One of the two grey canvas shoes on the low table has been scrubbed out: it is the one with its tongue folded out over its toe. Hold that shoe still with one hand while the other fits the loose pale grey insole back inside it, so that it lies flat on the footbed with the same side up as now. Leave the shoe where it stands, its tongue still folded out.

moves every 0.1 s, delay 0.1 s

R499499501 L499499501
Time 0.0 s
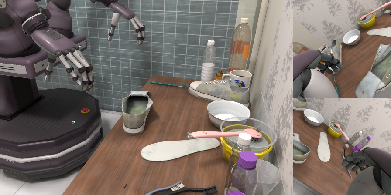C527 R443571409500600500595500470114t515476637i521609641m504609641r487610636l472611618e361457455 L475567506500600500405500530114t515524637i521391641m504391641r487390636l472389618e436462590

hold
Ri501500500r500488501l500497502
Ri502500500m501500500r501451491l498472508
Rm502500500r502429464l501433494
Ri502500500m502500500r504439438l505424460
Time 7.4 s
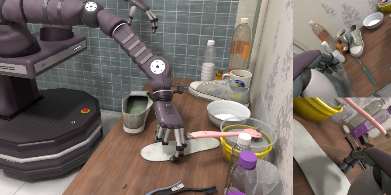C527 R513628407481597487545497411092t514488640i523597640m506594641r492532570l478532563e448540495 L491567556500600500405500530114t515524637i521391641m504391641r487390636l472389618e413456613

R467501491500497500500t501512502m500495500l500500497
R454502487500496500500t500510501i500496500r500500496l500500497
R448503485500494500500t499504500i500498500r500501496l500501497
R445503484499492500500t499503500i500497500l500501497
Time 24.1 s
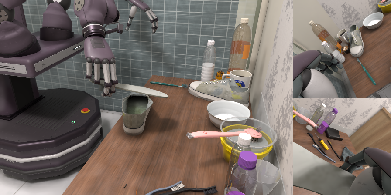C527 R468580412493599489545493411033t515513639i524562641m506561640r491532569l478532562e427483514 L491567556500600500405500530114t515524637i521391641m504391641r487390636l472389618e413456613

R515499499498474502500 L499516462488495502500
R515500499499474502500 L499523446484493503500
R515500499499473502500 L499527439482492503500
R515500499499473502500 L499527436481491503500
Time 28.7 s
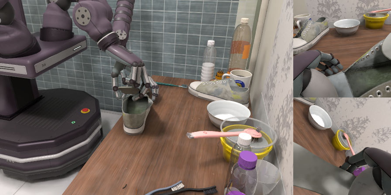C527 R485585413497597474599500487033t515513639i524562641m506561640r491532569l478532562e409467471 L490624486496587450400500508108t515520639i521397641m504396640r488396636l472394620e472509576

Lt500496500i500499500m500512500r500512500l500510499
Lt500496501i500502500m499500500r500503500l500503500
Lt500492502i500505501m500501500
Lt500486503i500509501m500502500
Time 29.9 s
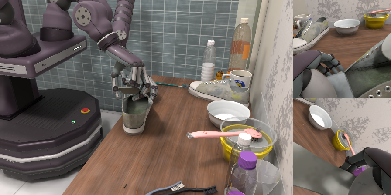C527 R485585413497597474599500487033t515513639i524562641m506561640r491532569l478532562e410468471 L490624486496587450400500507096t515513640i521401641m504403641r487407636l472404621e472509576

R501527509
R501526514
R501523519501500500500
R501520524
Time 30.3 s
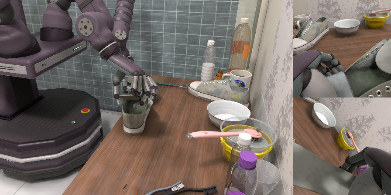C527 R485593416497597475599500487033t515513639i524562641m506561640r491532569l478532562e415471472 L490624486496587450400500507096t515513640i521401641m504403641r487407636l472404621e472509576

R500518527502500500500
R500516528502500500500
R500515528503500500500
R501512528503500499500 Lt501486502i499509500
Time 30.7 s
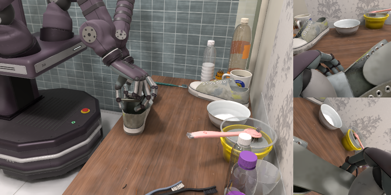C527 R486600424496597476599500487033t515513639i524562641m506561640r491532569l478532562e419474476 L490624486496587450400500507096t515513640i521401641m504403641r487407636l472404621e472509576

R501512527503500500500
R500511526503500500500
R500511524504500500500
R500510522504500500500
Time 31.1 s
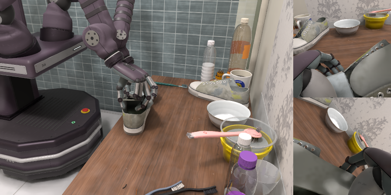C527 R486604432497598479599500487033t515513639i524562641m506561640r491532569l478532562e421475480 L490624486496587450400500508096t515513640i521401640m504403641r487407636l472404621e472509576

R500510518504500500500
R500509516504499500500
R500509514505499499500
R500509512505499499500
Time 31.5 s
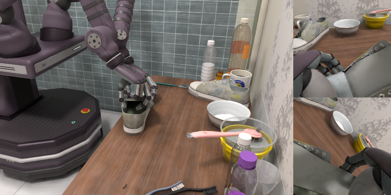C527 R486607438497598483599501487033t515513639i524562641m506561640r491532569l478532562e422476481 L490624486496587450400500508096t515513640i521401640m504403641r487407636l472404621e472509576

R500510511506500499500
R500510508506500499500
R500510507506500500500
hold
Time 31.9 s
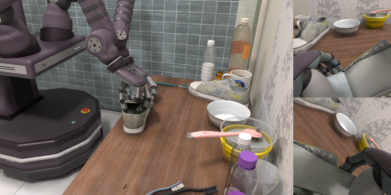C527 R487611442498599489599501487033t514513639i524562641m506561640r491532569l478532562e422477476 L490624486496587450400500508096t515513640i521401640m504403641r487407636l472404621e472509576

R500504504503500500500
hold
hold
Lt502486503m500504500
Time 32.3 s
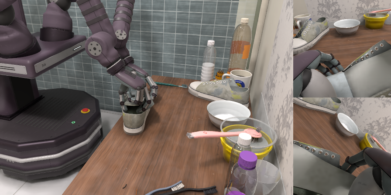C527 R487613443498600493599501487033t514513639i524562641m506561640r491532569l478532562e422478473 L490624486496587450400500508096t515513640i521401640m504403641r487407636l472404621e472509576

hold
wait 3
R500498501t501501500i500499500
R500496501t501500500i500499500
R500493501t500498500i500502500m500502500
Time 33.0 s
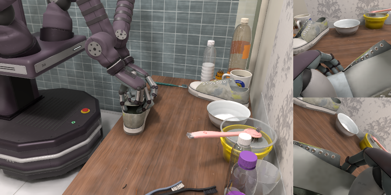C527 R487613443498600493599501487034t514513639i524562641m506561640r491532569l478532562e422478472 L490624486496587450400500508096t515513640i521401640m504403641r487407636l472404621e472509576

R500490501t500496500i500504500m500505500
Rt500495500i500505500m500506500
R500494500i500504500m500504500
hold
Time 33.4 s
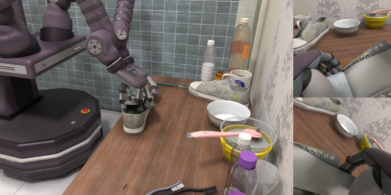C527 R487611443498600493599501487042t514509639i524566641m506565640r491532569l478532562e421477473 L490624486496587450400500508096t515513640i521401640m504403641r487407636l472404621e472509576

Rt500501500
Rt500504500
Rt501500500i500499499m500501500r500500501l500500501
Rt502503500i499496499m500498500r500500499l500500499
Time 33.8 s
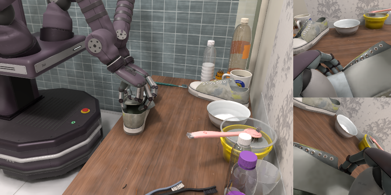C527 R487610443498600493599501487044t514508639i524568641m506566640r491532569l478532562e421477473 L490624486496587450400500508096t515513640i521401640m504403641r487407636l472404621e472509576

Rt502503500i499495499r500501496l500500497
R500497501t500502500i500498500m500499500r500500498l500500498
R500493501t499500500i501501500m500501500r500500501l500500501
R500490501t499497500i500504500m500504500
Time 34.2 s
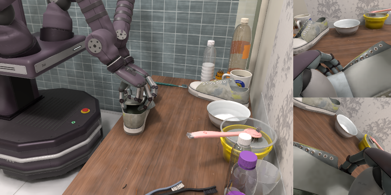C527 R487610443498600493599501487042t514509640i524567641m506565640r491533566l478532560e421477473 L490624486496587450400500508096t515513640i521401640m504403641r487407636l472404621e472509576

R500489500t500495500i500505500m500506500r500500502
R500490500t500489500i500514500m500516500
Rt501485499i500519499m500518500r500500501
Ri499518498
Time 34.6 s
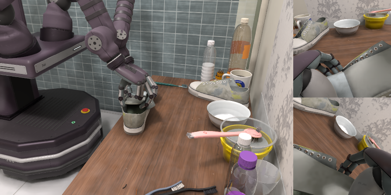C527 R487608443498600493599501487056t514503640i524576641m506573640r491532569l478532562e420475473 L490624486496587450400500508096t515513640i521401640m504403641r487407636l472404621e472509576

Rt501499500i499506499m500506500l500500501
R499494499i500498500
R499485498i500495501
R505480496500499500500t500502500
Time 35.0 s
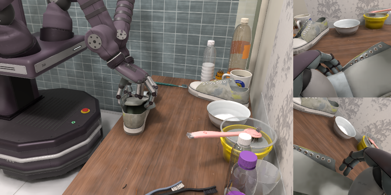C527 R487607443498600493599501487077t515496639i523590640m507586640r491532570l478532563e419475473 L490624486496587450400500508096t515513640i521401640m504403641r487407636l472404621e472509576

R513482493500498499500
R522488489501496499500
R528495487502496499500
R526502489502496499500
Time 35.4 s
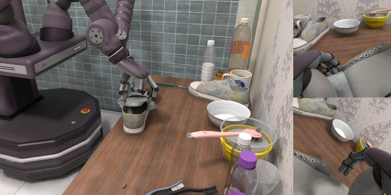C527 R490602441498600493599501489074t515498640i523587641m507586640r491532570l478532563e416473472 L490624486496587450400500508096t515513640i521401640m504403641r487407636l472404621e472509576

R520510493
R512517497
R506520501
R504521504
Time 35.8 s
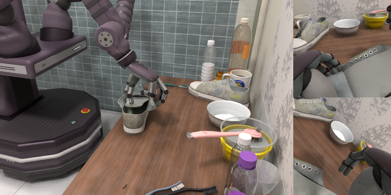C527 R497604438499600495600501492074t515497639i523587641m507586640r491532570l478532563e419477466 L490624486496587450400500508096t515513640i521401640m504403641r487407636l472404621e472509576

R503521508t501501500
R503521511t503502500 Lt501487502i499509501
R503521512t505502500
R502517510
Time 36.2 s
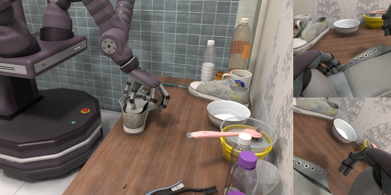C527 R499609440498600495600501493075t513496639i523587641m507586640r491532570l478532563e423481467 L490624486496587450400500508096t515513640i521401640m504403641r487407636l472404621e472509576

R500516507
Rt509505501
Rt511506501
Rt513506501
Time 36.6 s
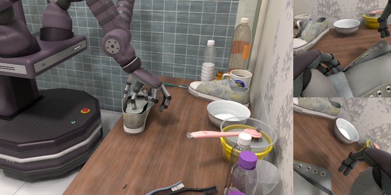C527 R500610442496600494600503493077t508494639i523587641m507586640r491532570l478532563e425482469 L490624486496587450400500508096t515513640i521401641m504403641r487407636l472404621e472509576

Rt515508501
Rt516508501
R496509501t517509500
R494501499t517510500
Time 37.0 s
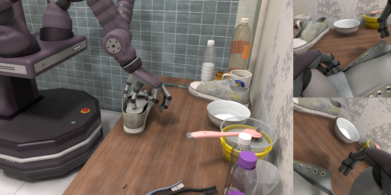C527 R500610442496600493600504493077t509494639i523587641m507586640r491532570l478532563e425482470 L490624486496587450400500508096t515513640i521401641m504403641r487407636l472404621e472509576

R495484492t501501500
R495475488t492496500
R495478481t491495500
R497482474
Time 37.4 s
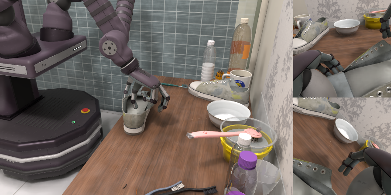C527 R498610441499600495600501492070t522501640i523587641m507586640r491532570l478532563e423481467 L490624486496587450400500508096t515513640i521401641m504403641r487408636l472404621e472509576

R498487470t497498500
R498491469
R499495471
R498501476
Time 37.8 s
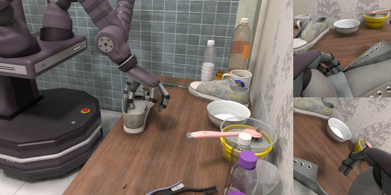C527 R498605432499600495600500492074t515498639i523587641m507586640r491532570l478532563e418480460 L490624486496587450400500508096t515513640i521401641m504403641r487408636l472404621e472509576

R499504485
R499506493
R499505501
R499503505
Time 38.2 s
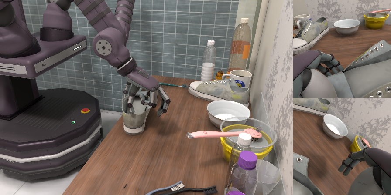C527 R497606426499600495600500492074t515498639i523587641m507586640r491532570l478532563e416482455 L490624486496587450400500508096t515513640i521401641m504403641r487408636l472404621e472509576

R500501509
R500499510 Lt500487502i500509501
R500499511
R500499511
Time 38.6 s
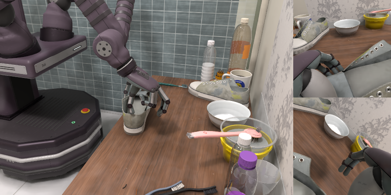C527 R497607428499600495600500492074t515498639i523587641m507586640r491532570l478532563e417482456 L490624486496587450400500508096t515513640i521401641m504403641r487408636l472404621e472509576

R500502512
R500505512
R500507513
R500509512
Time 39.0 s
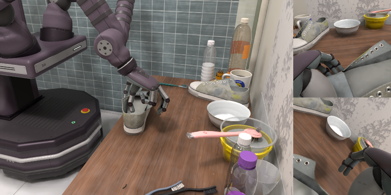C527 R498607431499600495600500492074t515498639i523587641m507586640r491532570l478532563e419481459 L490624486496587450400500507096t515513640i521401641m504403641r487408636l472404621e472509576

R500509513
R500510513
R499508511
hold
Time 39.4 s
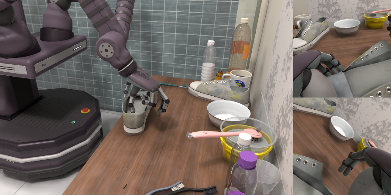C527 R498610435499600495600500492074t515498639i523587641m507586640r491532570l478532563e421482462 L490624486496587450400500507096t515513640i521401641m504403641r487408636l472404621e472509576

hold
hold
hold
R503503507
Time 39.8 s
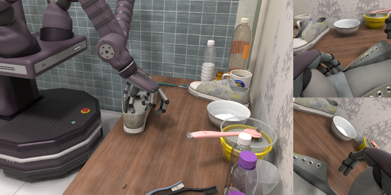C527 R498612437499600495600500492074t515498639i523587641m507586640r491532570l478532563e422483463 L490624486496587450400500507096t515513640i521401641m504403641r487408636l472404621e472509576

R506507514
R508510520
R509511521
R507513518
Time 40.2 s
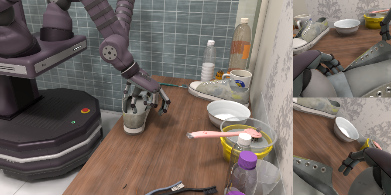C527 R499614441499600495600500492074t515498639i523587641m507586640r491532570l478532563e425484466 L490624486496587450400500507096t515513640i521401641m504403641r487408636l472404621e472509576

R506515515
R503518509
R501520506
R500521503
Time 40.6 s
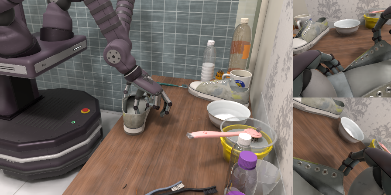C527 R502619445499600495600500492075t514497639i523587641m507586640r491532570l478532563e429487470 L490624486496587450400500507096t515513640i521401641m504403641r487408636l472404621e472509576

R498526502
R498524501t503502500
R501499500500500499500t502501500i500501500m500501500
Rt502501500
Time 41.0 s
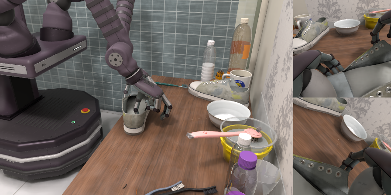C527 R501621446498600495600502492075t514496639i523587641m507586640r491532570l478532563e431490471 L490624486496587450400500507096t515513640i521401641m504403641r487408636l472404621e472509576

hold
hold
Rt502502500
R499498500
R498494503t502502501
